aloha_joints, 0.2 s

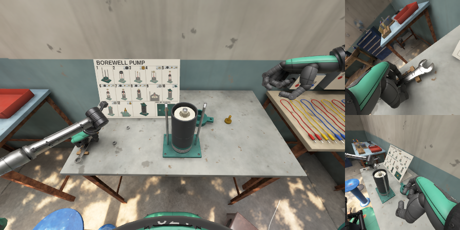R joints 23 65 2 104 110 -88 -1, 404 -289 313, -31 45 -84, 82 57 1, 10, tips 18 29 107, 18 65 108, 6 43 75, -10 40 66, -21 40 59. L joints 36 52 -55 94 24 -103 124, 435 394 2, -1 7 -100, 0 -100 -7, 4, tips 18 -32 106, 18 -60 108, 6 -43 69, -10 -40 62, -21 -39 56. Torso joints 340. Base. Head 0 45. Camera 99 0 556, 68 0 -74, 0 -100 0
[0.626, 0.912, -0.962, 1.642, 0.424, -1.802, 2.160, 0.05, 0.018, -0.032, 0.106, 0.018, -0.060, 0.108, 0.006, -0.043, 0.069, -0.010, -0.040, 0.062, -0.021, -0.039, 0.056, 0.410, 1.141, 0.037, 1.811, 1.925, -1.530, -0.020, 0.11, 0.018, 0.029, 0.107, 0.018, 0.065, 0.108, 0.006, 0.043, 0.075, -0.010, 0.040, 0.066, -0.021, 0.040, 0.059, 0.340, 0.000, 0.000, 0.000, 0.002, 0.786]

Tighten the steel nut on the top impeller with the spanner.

[0.626, 0.912, -0.962, 1.642, 0.424, -1.802, 2.160, 0.00, 0.019, -0.040, 0.103, 0.019, -0.053, 0.104, 0.006, -0.043, 0.066, -0.010, -0.040, 0.059, -0.020, -0.040, 0.054, 0.410, 1.141, 0.037, 1.811, 1.925, -1.530, -0.020, 0.10, 0.018, 0.029, 0.106, 0.018, 0.065, 0.108, 0.007, 0.043, 0.074, -0.010, 0.040, 0.066, -0.021, 0.040, 0.059, 0.340, 0.000, 0.000, 0.000, 0.001, 0.784]
